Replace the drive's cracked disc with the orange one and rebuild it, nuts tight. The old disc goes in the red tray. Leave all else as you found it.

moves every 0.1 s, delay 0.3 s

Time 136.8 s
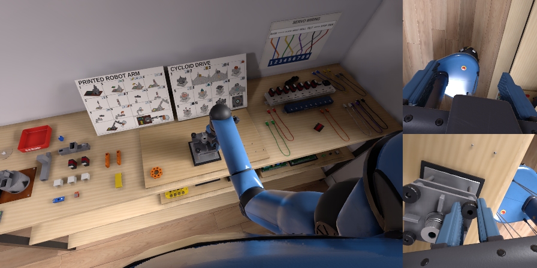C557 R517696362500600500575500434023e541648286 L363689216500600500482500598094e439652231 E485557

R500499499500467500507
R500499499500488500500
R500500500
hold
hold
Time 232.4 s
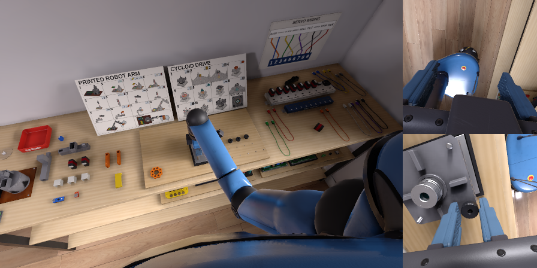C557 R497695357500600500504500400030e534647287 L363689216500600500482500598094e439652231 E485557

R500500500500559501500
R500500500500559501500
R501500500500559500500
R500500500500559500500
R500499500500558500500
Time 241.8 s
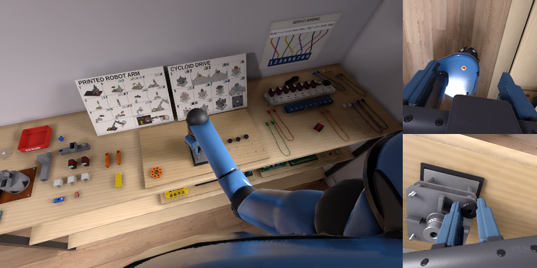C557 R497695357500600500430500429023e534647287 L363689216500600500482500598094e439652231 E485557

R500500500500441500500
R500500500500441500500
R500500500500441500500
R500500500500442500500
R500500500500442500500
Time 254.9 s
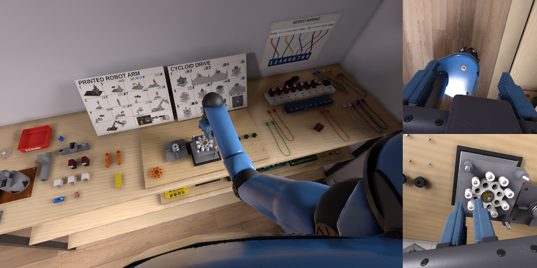C557 R511693374500600500418500443016e536642299 L363689216500600500482500598094e439652231 E485557

R500505500
R500505500
R500505500
R500505500
R500504499
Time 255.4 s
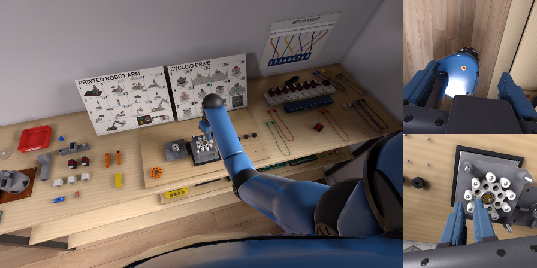C557 R511695374500600500418500443016e536642299 L363689216500600500482500598094e439652231 E485557

R500504500
R500505500
R500505500
R500504500
R500502500
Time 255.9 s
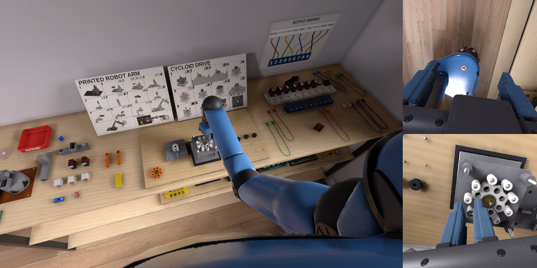C557 R511698374500600500418500443016e536642298 L363689216500600500482500598094e439652231 E485557

hold
R500500500500500500484
hold
hold
hold
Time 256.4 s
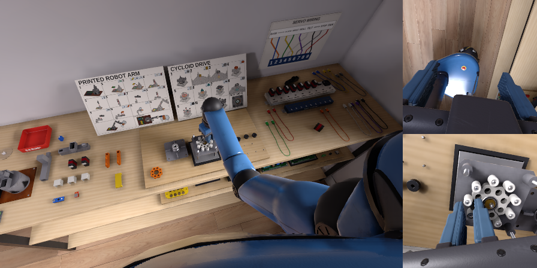C557 R511700374500600500418500443016e536642298 L363689216500600500482500598094e439652231 E485557

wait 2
R500487500
R503476499
R519483496
R535497492
R541512491
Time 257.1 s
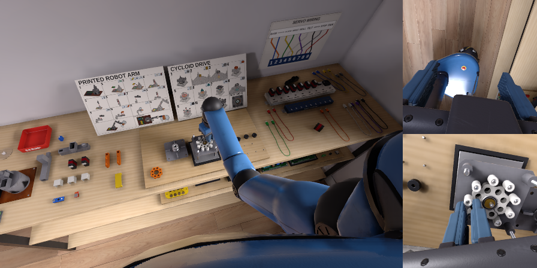C557 R511698374500600500418500443011e536642298 L363689216500600500482500598094e439652231 E485557

R542524492
R540531493
R536533493
R530533494
R523532495
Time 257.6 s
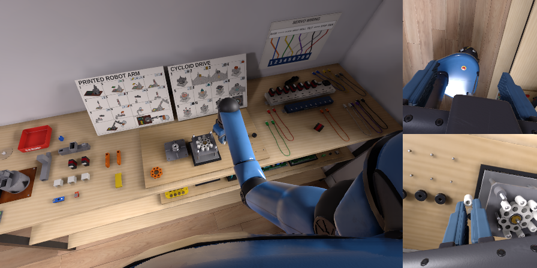C557 R528699371500600500418499443011e543646293 L363689216500600500482500598094e439652231 E485557

R513525497
R504516499
R500507500
hold
hold
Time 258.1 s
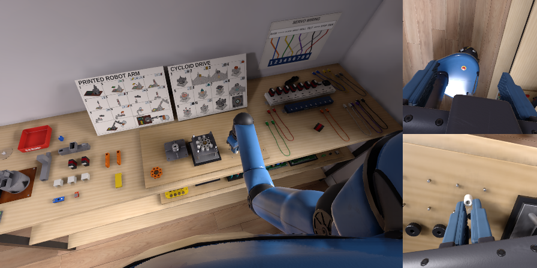C557 R542716368500600500418500443011e547647289 L363689216500600500482500598094e439652231 E485557

R500500500500500500510
R500500500500500500509
hold
hold
R500499500
R500495500
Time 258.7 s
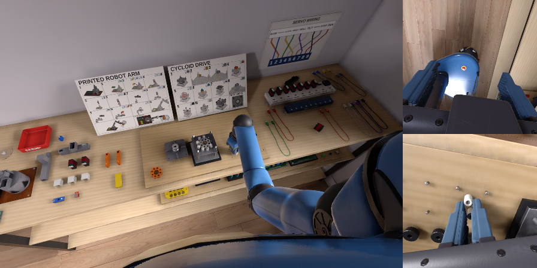C557 R542718368500600500418500443019e547647289 L363689216500600500482500598094e439652231 E485557

R498490500500498500500
R491477498500489500500
R484464497500478500496
R477460496500474500500
R472461495500473500500
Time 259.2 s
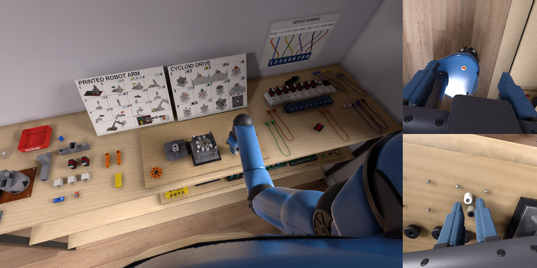C557 R542716368500600500418500442020e547647289 L363689216500600500482500598094e439652231 E485557

R467466494499472500500
R463471493499472500500
R458480493499473500500
R455490493500473500500
R458502493500473501500
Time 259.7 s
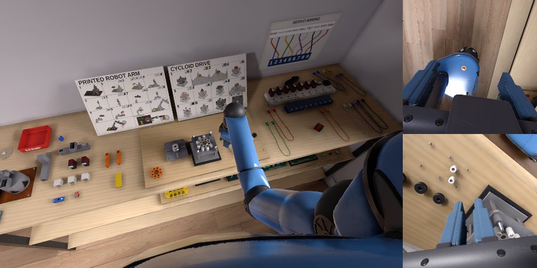C557 R529696366500600500454500411016e544648288 L363689216500600500482500598094e439652231 E485557

R465510493499475501500
R480508496500485500500
R494502499500495500500
hold
hold
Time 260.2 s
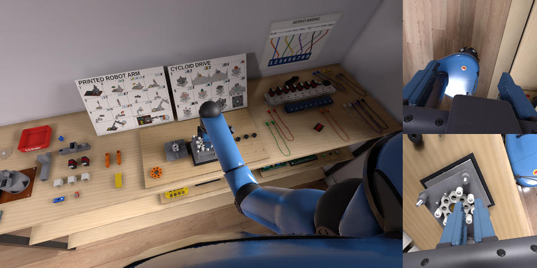C557 R506693362500600500503500400016e537646289 L363689216500600500482500598094e439652231 E485557

hold
hold
R500502500
R501504500
R501505500
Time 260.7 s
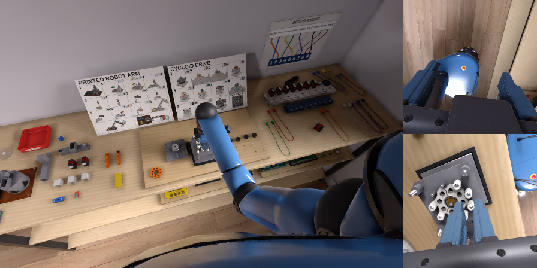C557 R505693362500600500508500400016e536646289 L363689216500600500482500598094e439652231 E485557

R500505500
R500505500
R500505500
R500505500
R500505500
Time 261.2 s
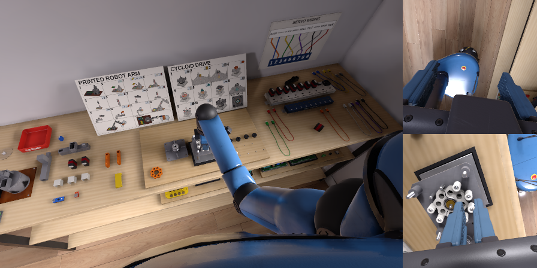C557 R505695362500600500508500400016e536646289 L363689216500600500482500598094e439652231 E485557

R500504500
R500504500
R500505500
R500504500
R500502500
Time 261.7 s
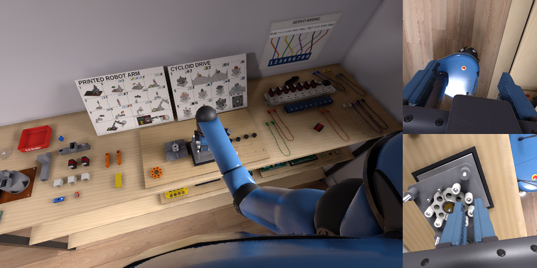C557 R505698362500600500508500400016e536646289 L363689216500600500482500598094e439652231 E485557

hold
hold
R500500499500500500484
hold
hold
hold
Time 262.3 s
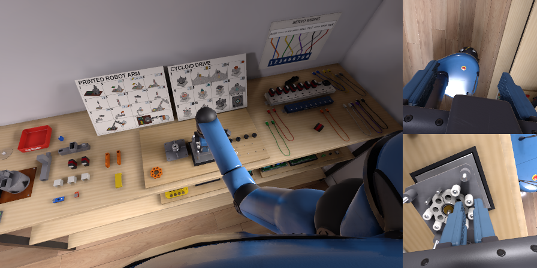C557 R505700362500600500508500400016e536646289 L363689216500600500482500598094e439652231 E485557

hold
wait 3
R501490500
R503480501
R513474503
R526473505
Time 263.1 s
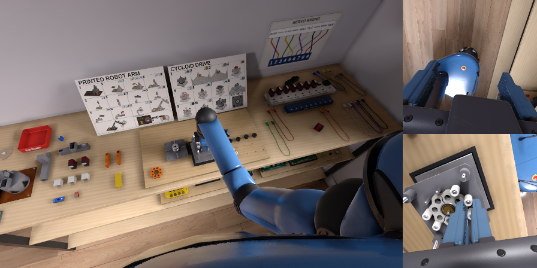C557 R505700362500600500508500400011e536647289 L363689216500600500482500598094e439652231 E485557

R538484507500500500500
R545498508
R545511508
R543520508
R540526508
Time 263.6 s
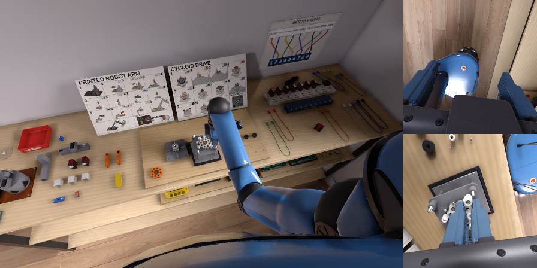C557 R518689364500600500508500400011e540647289 L363689216500600500482500598094e439652231 E485557

R537529507
R536530507
R535531507
R530532506
R523531504
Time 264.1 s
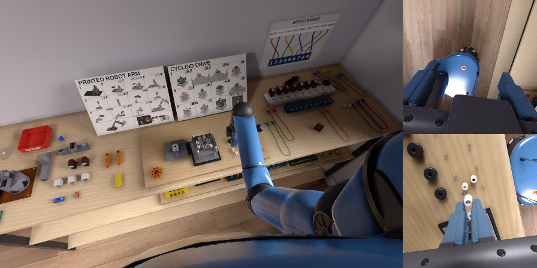C557 R540702368500600499508499400011e546647289 L363689216500600500482500598094e439652231 E485557

R513524502
R504515501
R499507500
hold
hold
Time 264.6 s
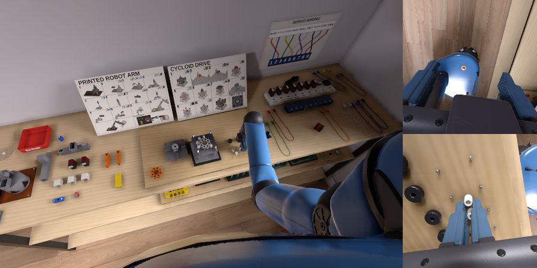C557 R553717370500600500508500400011e550646291 L363689216500600500482500598094e439652231 E485557

R500500500
hold
hold
R500500501
hold
hold
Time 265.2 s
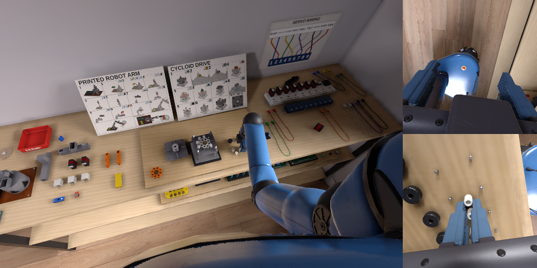C557 R552718371500600500508500400011e550646292 L363689216500600500482500598094e439652231 E485557

hold
R500500500500500500510
R500500500500500500509
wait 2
R500498500
R500494500
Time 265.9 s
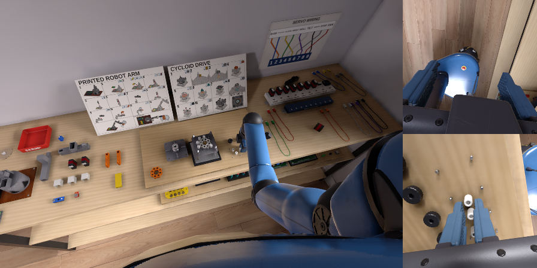C557 R552718371500600500508500400021e550646292 L363689216500600500482500598094e439652231 E485557

R494484499500503500500
R482471499500509500500
R471463498500512500540
R465463496500513500500
R461466496500514500500
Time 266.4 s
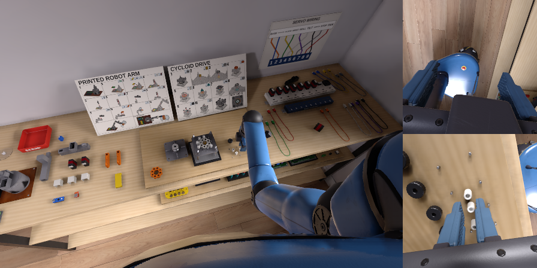C557 R550713371500600500504500400020e550647291 L363689216500600500482500598094e439652231 E485557

R458469496499514501500
R455475497499514501500
R452485497500514500500
R454498497500513500500
R461510496499513501500
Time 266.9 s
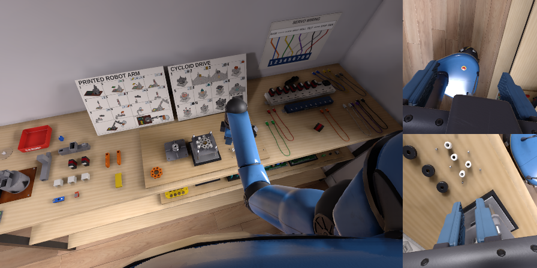C557 R530694369500600500478500402025e544647291 L363689216500600500482500598094e439652231 E485557

R474513497499510501500
R489507499500505501500
hold
hold
hold
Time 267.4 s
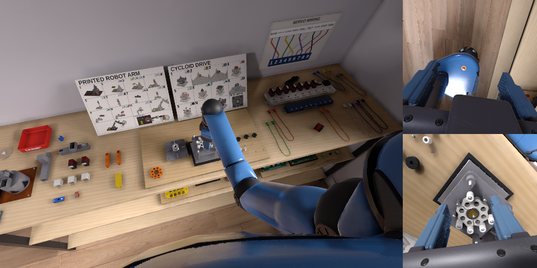C557 R510695367500600500457500410060e537645293 L363689216500600500482500598094e439652231 E485557

R500501500
R500504500
R500505500
R500505500
R501505500
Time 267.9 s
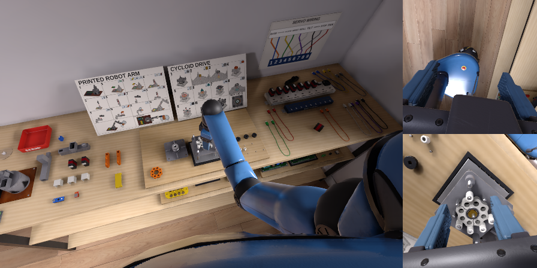C557 R510696368499600500457500410060e537645293 L363689216500600500482500598094e439652231 E485557

R501505500
R500505500
R500505500
R500504500
R500504500
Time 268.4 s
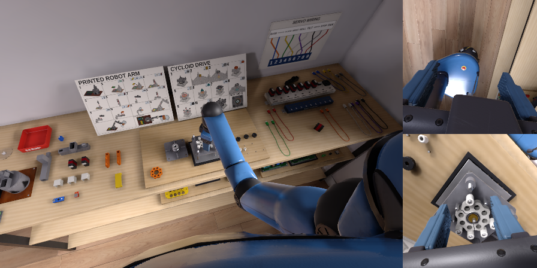C557 R510699368499600500457500410060e537645292 L363689216500600500482500598094e439652231 E485557

R500505499
R500505499
R500503500
hold
hold
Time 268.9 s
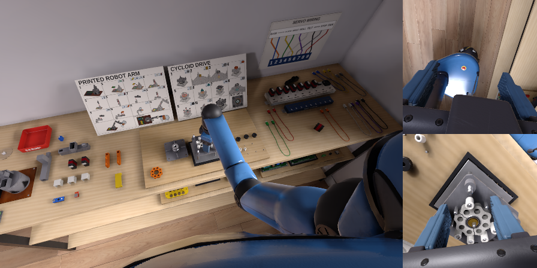C557 R510702367499600500457500410060e537645292 L363689216500600500482500598094e439652231 E485557

hold
hold
hold
R500499499
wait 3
R499500500
R499500500500500500490
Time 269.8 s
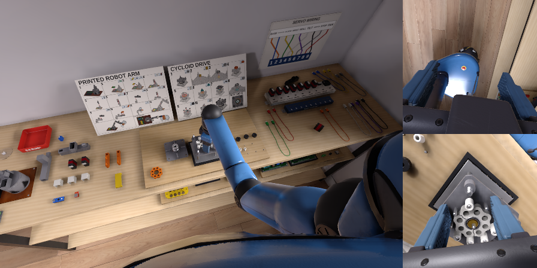C557 R510702367499600500457500410060e537645292 L363689216500600500482500598094e439652231 E485557

hold
hold
hold
hold
hold
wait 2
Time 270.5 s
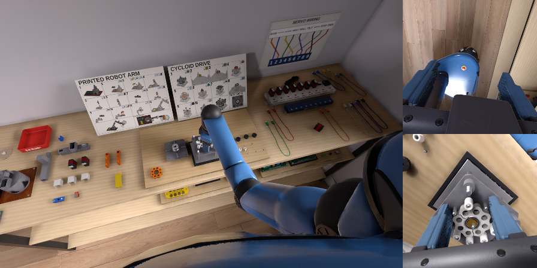C557 R509702367499600500457500410054e537645292 L363689216500600500482500598094e439652231 E485557

R500497500
R500494500
R500493500
R500493500
R500491500
R499488499
R493481494
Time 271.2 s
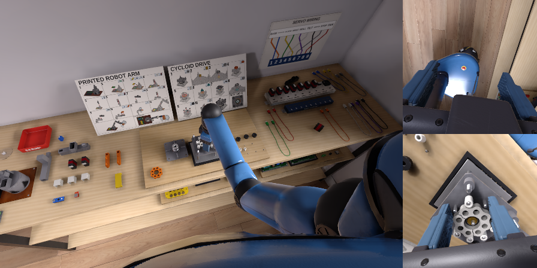C557 R509700367499600500457500410054e537645292 L363689216500600500482500598094e439652231 E485557

R486477488
R479485481
R472495476
R470499474
R470501474
